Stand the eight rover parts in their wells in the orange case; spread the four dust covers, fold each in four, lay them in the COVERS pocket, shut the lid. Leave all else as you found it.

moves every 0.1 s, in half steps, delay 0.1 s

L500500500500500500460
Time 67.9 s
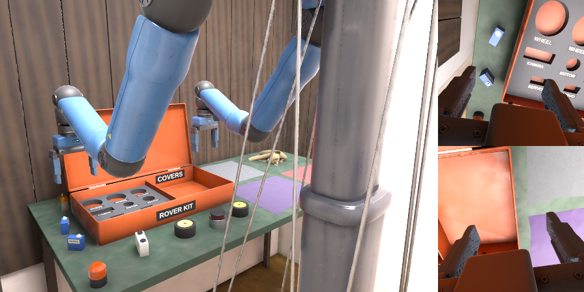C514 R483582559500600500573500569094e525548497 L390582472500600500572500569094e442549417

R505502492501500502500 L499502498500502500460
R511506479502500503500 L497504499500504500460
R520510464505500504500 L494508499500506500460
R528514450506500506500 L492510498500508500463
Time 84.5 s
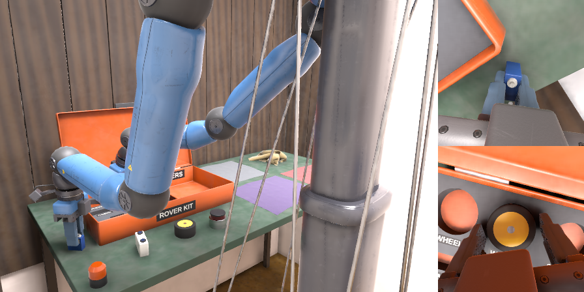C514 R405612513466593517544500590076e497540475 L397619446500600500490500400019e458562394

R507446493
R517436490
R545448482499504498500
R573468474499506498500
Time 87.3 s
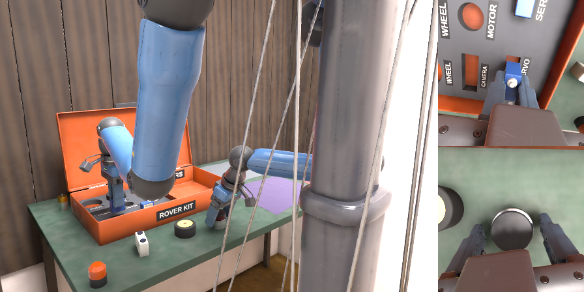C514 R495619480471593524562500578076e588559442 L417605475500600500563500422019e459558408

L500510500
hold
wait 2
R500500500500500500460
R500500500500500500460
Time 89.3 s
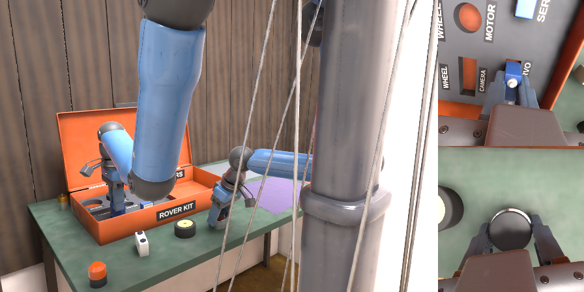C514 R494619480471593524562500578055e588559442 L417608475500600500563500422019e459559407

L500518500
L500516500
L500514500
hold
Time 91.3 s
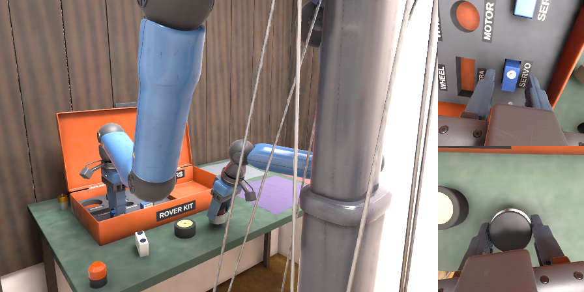C514 R494613480471593523562500578055e588559442 L418607474500600500563500423044e460559407

R485418509 L518486480499472498500
R461436524500504500500 L520496476499468498500
R437460539500506500500 L521500473500466500500
R423482547500506500500 L521500473498466501500
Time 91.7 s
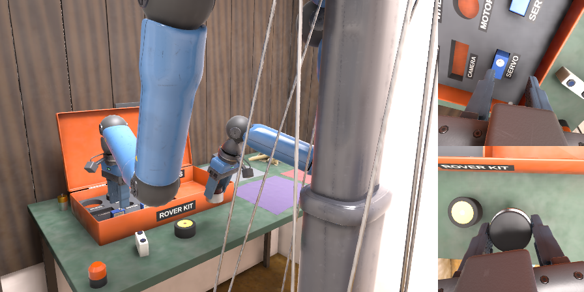C514 R490596482471593524563500578055e581561444 L421602470500600500577500436044e462560403

R422494548500506500500 L522500475498468501500
R422498548500506500500 L522500475500468500500
R424498549500506500500 L523500472500468500500
R423498547500508500500 L524500471499468498500
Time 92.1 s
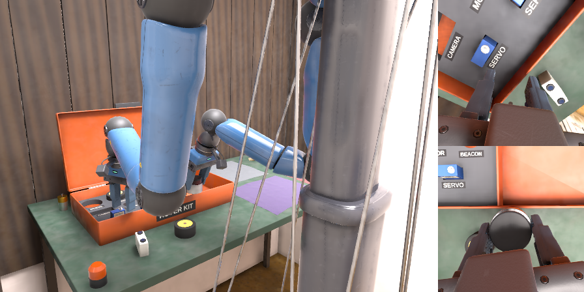C514 R473594493472593525567500574055e560565451 L426602464499600500591501458044e466563397

R423498547501508502500 L523500472499466498500
R423498547501506502500 L521500473500466500500
R423498547501506502500 L523500472500468500500
R422498548501506502500 L524500474500468500500
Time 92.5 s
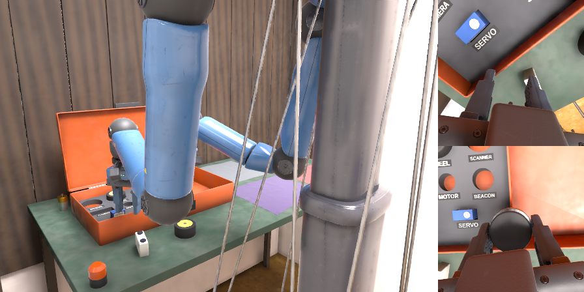C514 R456594504474593526571500571055e541564458 L431602458500600500598500483044e470564391

R422498548500506500500 L524500474500468500500
R424498549500506500500 L523500472500468500500
R424498549501506502500 L523500472500466500500
R425500546501506502500 L522500475500466500500
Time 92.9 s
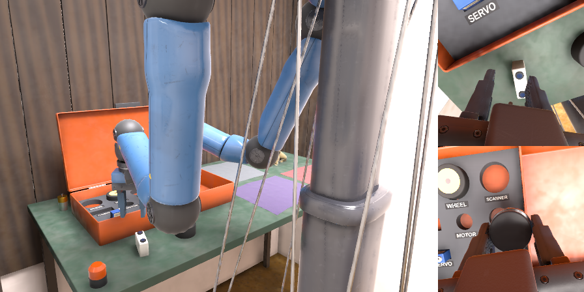C514 R439595515476593527574500567055e524558467 L436602452500600500600500508044e474565385

R430504543501506502500 L520502476500468500500
R446520534501504502500 L519510477499470498500
R463536520501502502500 L516520481499474498500
R482542509 L513538487500484500500
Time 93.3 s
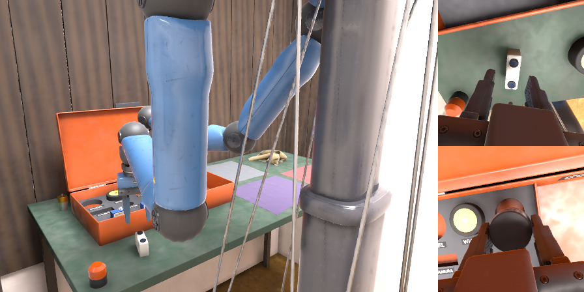C514 R424597525476593528577500564055e510550474 L441603446500600500595500533044e477565379

R497540502 L509554492
R502532499500500500500 L506554494
R502522496 L501544497
R501510497 L500532500
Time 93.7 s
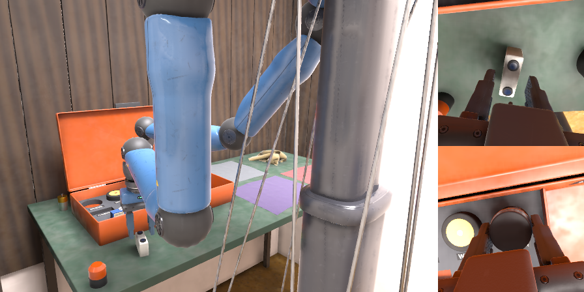C514 R421606526476593529577500564055e507548475 L443614444500600499592500539044e479565375

L500520500
L500510500
hold
hold
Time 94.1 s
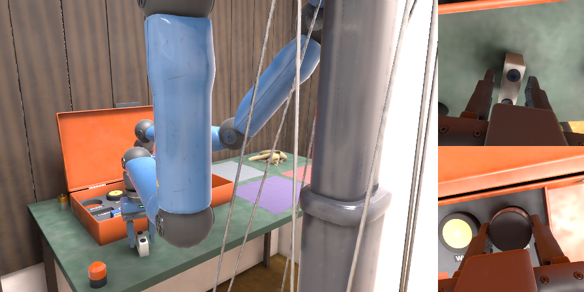C514 R421607526476593529577500564055e507548475 L442619444500600499592500539044e480565374

L502498499
L502498499500500500460
L500500500500500500460
L500500500500500500460
hold
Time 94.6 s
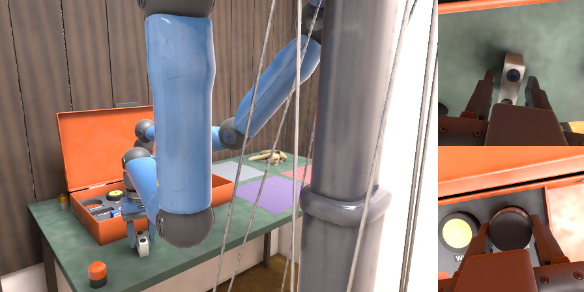C514 R421607526476593529577500564055e507548475 L443619444500600499592500539044e480565374

L500498500500500500460
L500498500500500500473
hold
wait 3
R500504500
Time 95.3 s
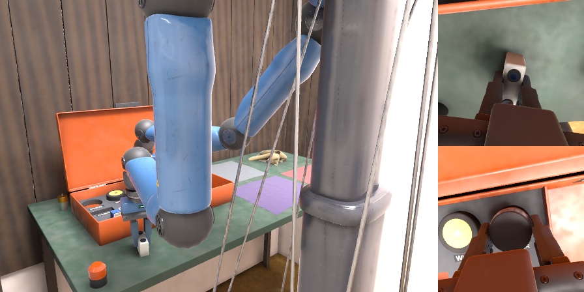C514 R421607526476593529577500564055e507548475 L442619444500600499592500539023e480565374

R499512503
R499516503
R500516500
R502512499
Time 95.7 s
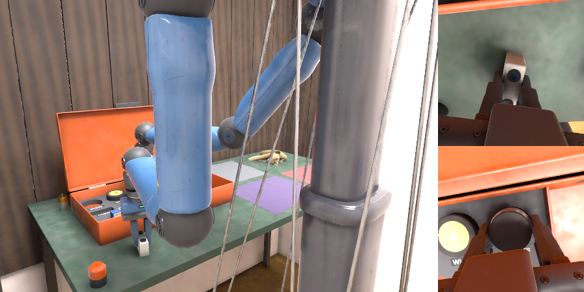C514 R421610526476593529577500564055e507548475 L442619444500600499592500539023e480565374

R502510499
hold
R500500500
hold
hold
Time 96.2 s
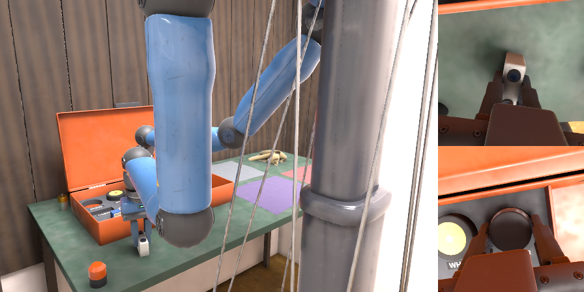C514 R421612526476593529577500564055e507547475 L442619444500600499592500539023e480565374

R502500499500500500510
R502500499500500500508
hold
hold
hold
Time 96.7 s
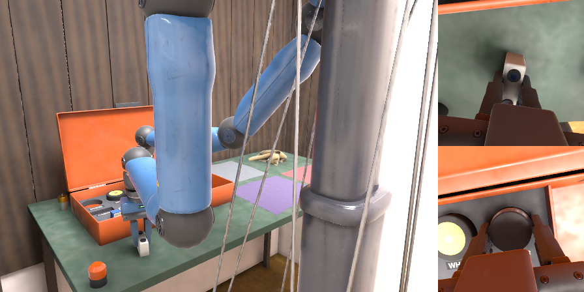C514 R421612526476593529577500564062e507547475 L442619444500600499592500539023e480565374

hold
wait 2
R502484499
R502466496 L502498499
R504448495 L502486499
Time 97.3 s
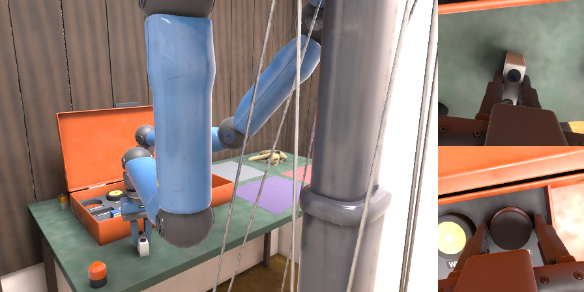C514 R421611526476593529577500564063e507548475 L442619444500600499592500539023e480565374

R509434495 L500470500
R525426499500504500500 L500450500503502501500
R547430504500510500500 L500436500507508503500
R570450511500514500500 L499430503511516507500
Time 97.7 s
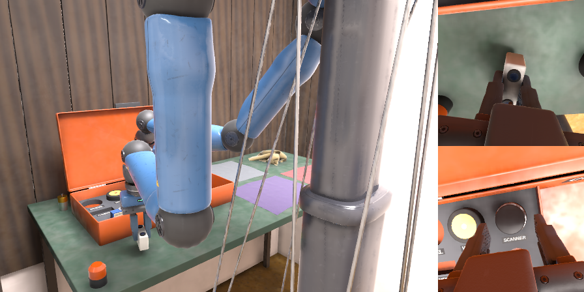C514 R424597525476593529578500563063e510550474 L442612444500600501592500539023e480565374

R585468516500516500500 L495428508513522510500
R590476517502518499500 L488442515512526509500
R591476519501518497500 L479462523508528505500
R591478519499518498500 L469480531501530502500
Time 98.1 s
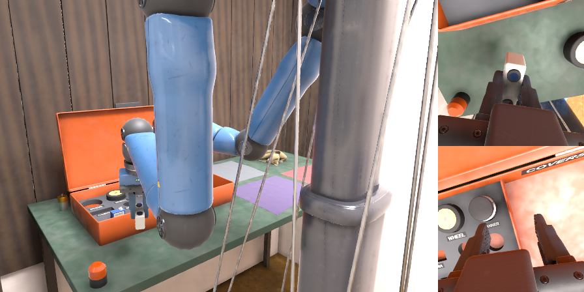C514 R441588528480592532585500553063e521556472 L441598446494599511597503523023e480565373

R591480519500520500500 L462492537497532502500
R594478519500520500500 L459498540497532502500
R594478519499518498500 L460498539496532500500
R593478518499518498500 L462498537496532500500
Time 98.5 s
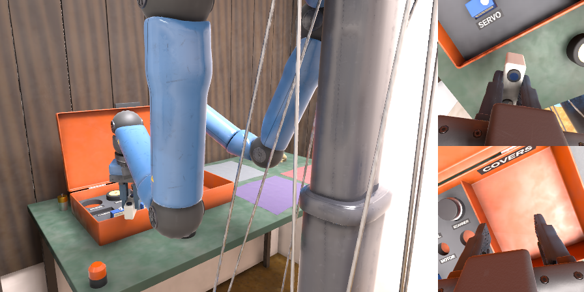C514 R462583532484593534591501541063e531560469 L433595454496599511600504499023e474565383

R591478519502520499500 L460498539497532502500
R590476524502520499500 L460498539497532502500
R589478530499520498500 L460498539496532500500
R582480530502524499500 L459498540496532500500
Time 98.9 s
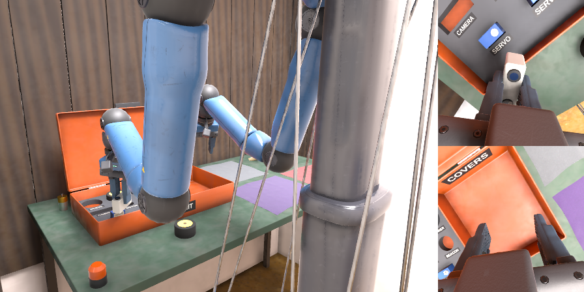C514 R482578536489592536596501528063e539563467 L425595462498600508597504474023e467563395

R573482530504530500500 L459498540497532502500
R569482532505534497500 L459498537497532502500
R569482532505534497500 L459498537496532500500
R568482534506534499500 L459498537496532500500
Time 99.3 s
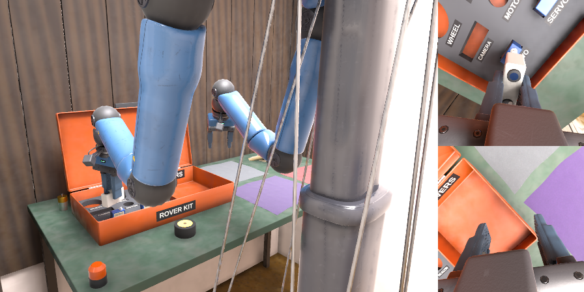C514 R499573543498592540600500507063e543563468 L415595471499600505587503451023e459559405

R567484536506534499500 L460498539497532502500
R565484537504534500500 L464500536497532502500
R564484536504532500500 L466504533498530501500
R558484533505528497500 L474518526498522501500
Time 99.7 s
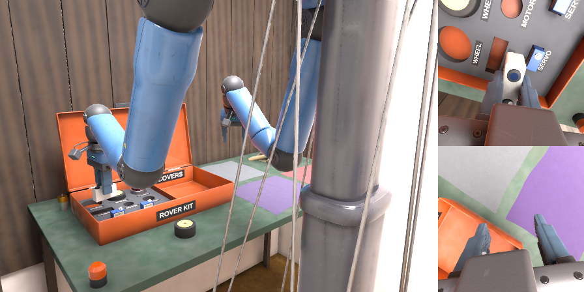C514 R514570551509590542598500481063e544563471 L406595480500600501572501430023e452553415

R550484528503526498500 L480532517498514501500
R541488521504522500500 L489538509
R534490517504516500500 L497538502
R526492512502512499500 L502530499
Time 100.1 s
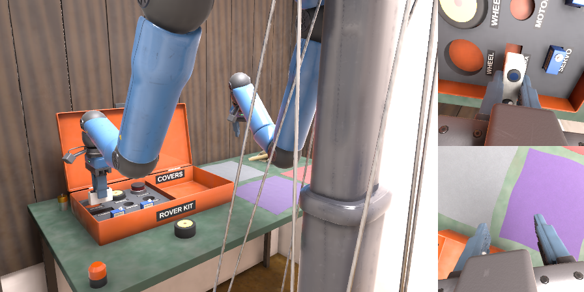C514 R525567557518589542592500462063e544562475 L402602484500600500563500422023e448550419

R519494507502510499500 L502520499
R509496504
L500502500
R500500500
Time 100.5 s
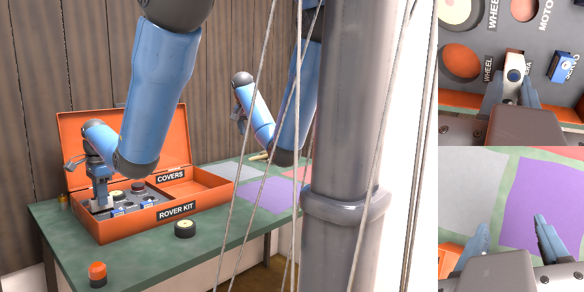C514 R529566559521588542589500455063e544561476 L402607484500600500563500422023e449550419

hold
hold
hold
L502506499
L501514502
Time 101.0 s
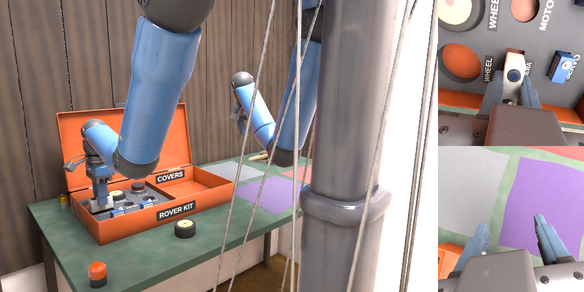C514 R529566559521588542589500455063e544561476 L402607484499600500563501422023e449550419

L501518502
L500518500
L502516499
L500512500
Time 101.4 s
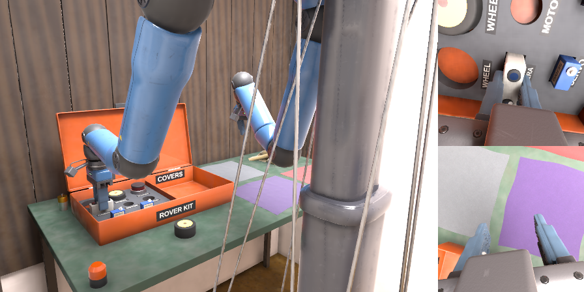C514 R529566559521588542589500455063e544561476 L402611484500600500563500422023e449550419

L500506500
hold
hold
L500500500500500500540
L500500500500500500540
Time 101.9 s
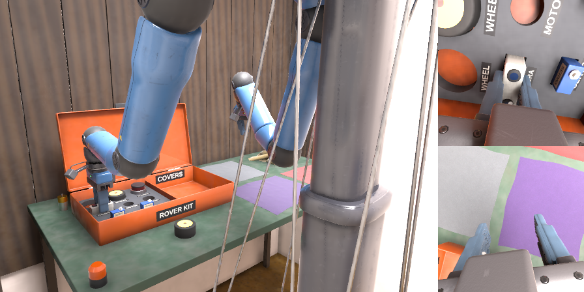C514 R529566559521588542589500455063e544561476 L402613484500600500563500422023e449550419

L500498500500500500540
L502498499500500500540
L502500499500500500532
hold
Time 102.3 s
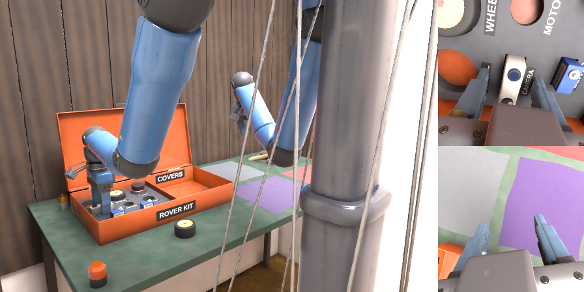C514 R529566559521588542589500455063e544561476 L402613484500600500563500422063e449550419

hold
hold
hold
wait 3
L500484500
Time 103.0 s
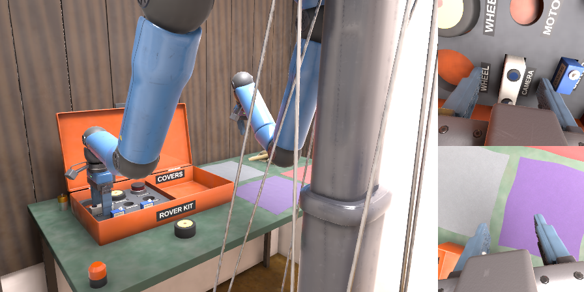C514 R529566559521588542589500455063e544561476 L402613484500600500563500422078e449550419

L500468500
L503452498
L514442496502498499500
L532456492505486497500
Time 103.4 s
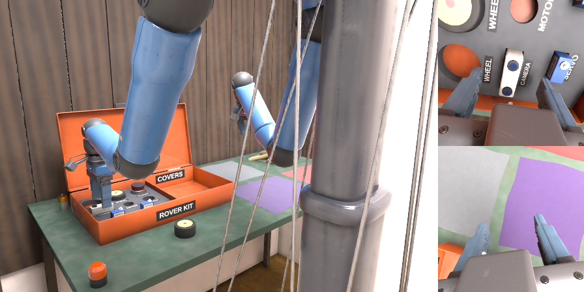C514 R529566559521588542589500455063e544561476 L403605484499600501563501423078e449550419

L548480487507474496500
L559492485510470496500
L565496483510470496500
L567500482510470496500
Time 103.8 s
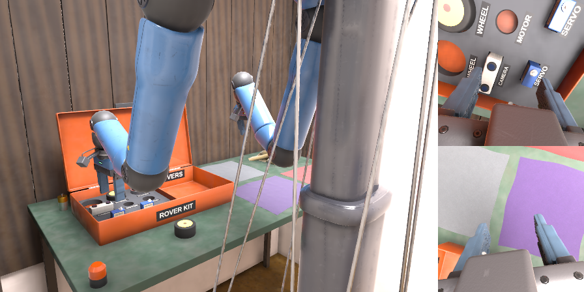C514 R529566559521588542589500455063e544561476 L414600481501600507577504436078e455555413

L565500483511468495500
L563498485511468495500
L563498485510470496500
L565500483509470495500
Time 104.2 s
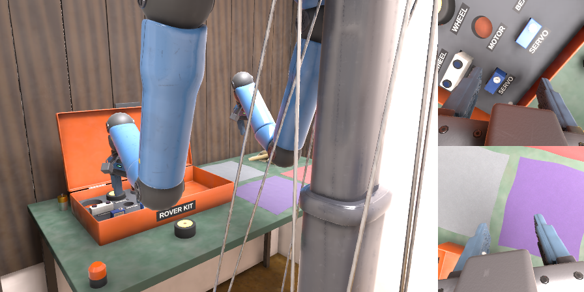C514 R529566559521588542589500455063e544561476 L428599478501599516590506457078e464561402

L565498483510470494500
L565498483511470495500
L565498483510470496500
L563498485510470496500
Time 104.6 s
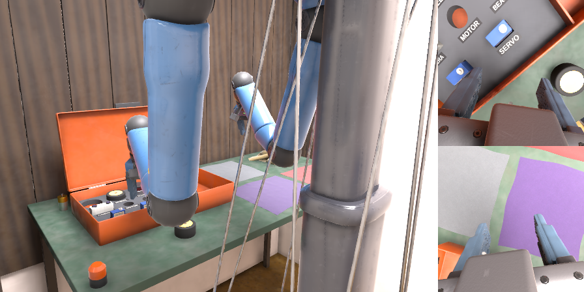C514 R529566559521588542589500455063e544561476 L443599474499597523598506480078e472564391

L562498483511470495500
L562498483511468495500
L562500483511468495500
L561502484511470495500
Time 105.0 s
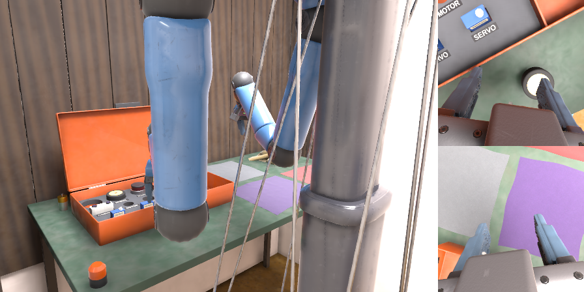C514 R529566559521588542589500455063e544561476 L457599470495595531600504505078e477565379

L554508485510472496500
L547524488508476498500
L537544491505484497500
L522558494503492498500
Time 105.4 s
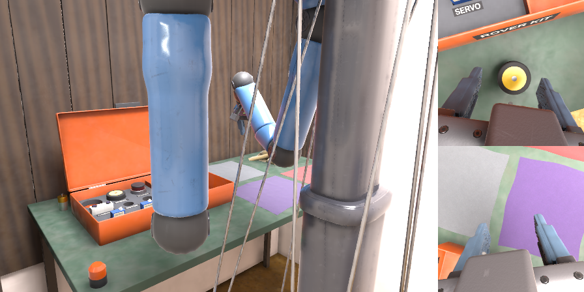C514 R529566559521588542589500455063e544561476 L468603467490593535597501525078e478565369

L508560498
L502554499
L502544499
L502532499
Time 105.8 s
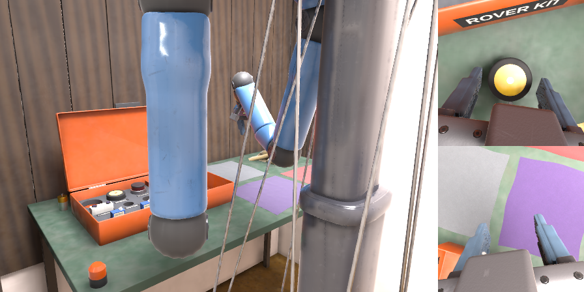C514 R529566559521588542589500455063e544561476 L470615467490593536596500527078e478565366

L500522500
L500510500
hold
hold
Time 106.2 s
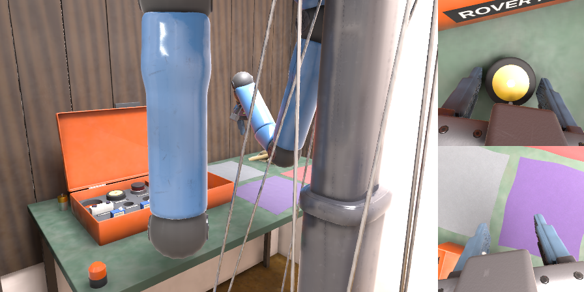C514 R529566559521588542589500455063e544561476 L470619467490593536596500527078e478565365

hold
L500500500500500500460
L500500500500500500460
L500500500500500500460
hold
L500498500500500500460
L500498500500500500490
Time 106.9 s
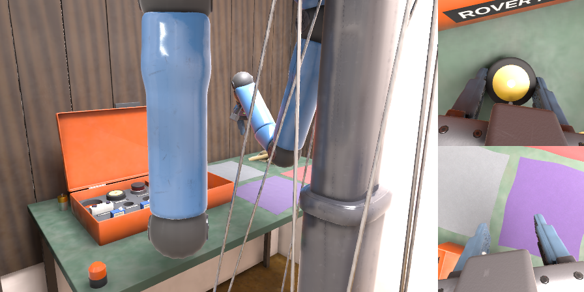C514 R529566559521588542589500455063e544561476 L470619467490593536596500527062e478565365

L500500500500500500490
L500500500500500500490
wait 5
L500484500
L500466500
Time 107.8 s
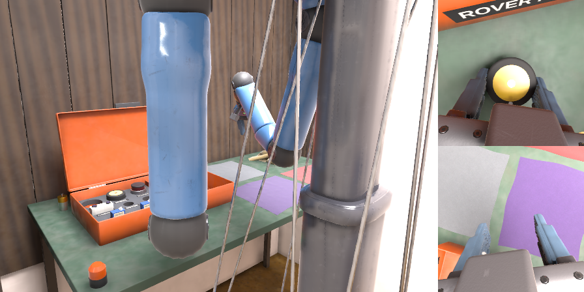C514 R529566559521588542589500455063e544561476 L470619467490593536596500527062e478565366

L500448500
L500432500
L494420501
L484418505500498500500
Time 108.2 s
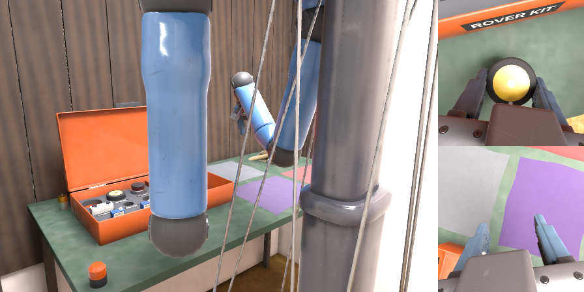C514 R529566559521588542589500455063e544561476 L470606467490593536596500527062e478565366

L458438516500492500500
L431464529498486501500
L416484535498484501500
L413496535500482500500
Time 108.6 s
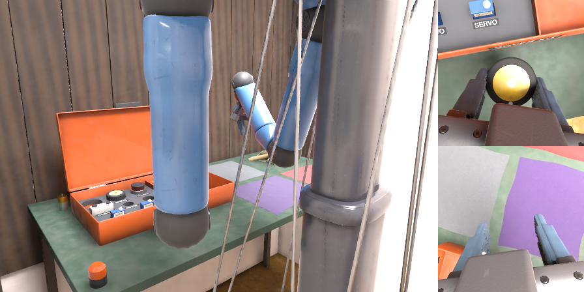C514 R529566559521588542589500455063e544561476 L459594471488593535594500533062e478565374

L413500535500482500500
L412500533501482502500
L412500533501484502500
L413500535501484502500
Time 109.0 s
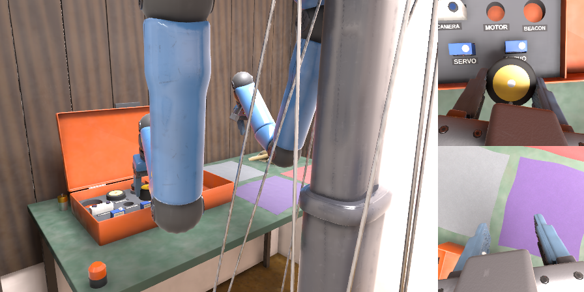C514 R529566559521588542589500455063e544561476 L439595479484593533589499546062e475565386

L412500536500482500500
L411500534498482501500
L412500533499484503500
L413498535501484502500
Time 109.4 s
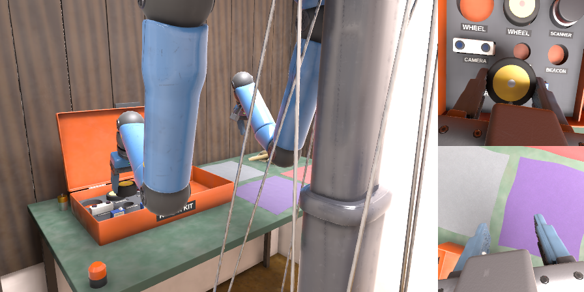C514 R529566559521588542589500455063e544561476 L420595487479593530582500557062e468562399

L415498534501482502500
L415500534501482502500
L415500534500484500500
L420504530500486500500
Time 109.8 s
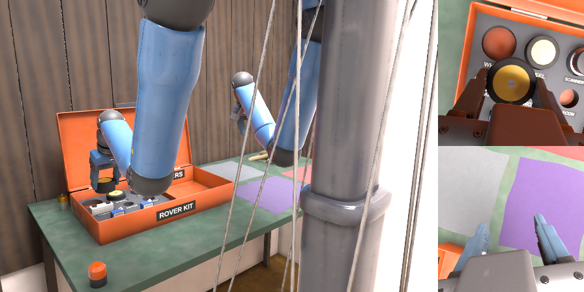C514 R529566559521588542589500455063e544561476 L400595494475593528574500567062e458557410

L439522523501488502500
L463540516501492502500
L484546508
L497542502
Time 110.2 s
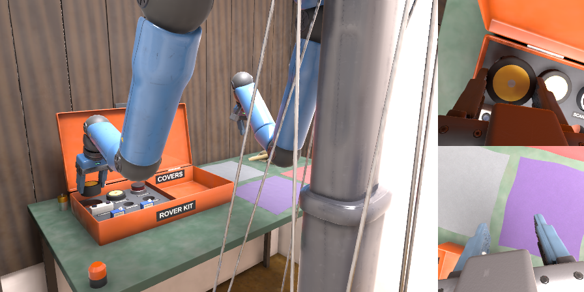C514 R529566559521588542589500455063e544561476 L388601499473593525569500572062e450551418

L502532499
L502522499
hold
L503502501
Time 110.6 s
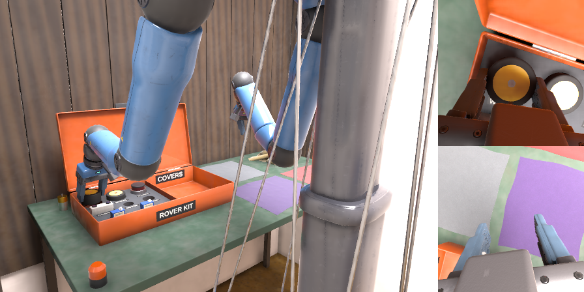C514 R529566559521588542589500455063e544561476 L388608499473593526569500572062e450551418

hold
hold
L500504500
L500512500
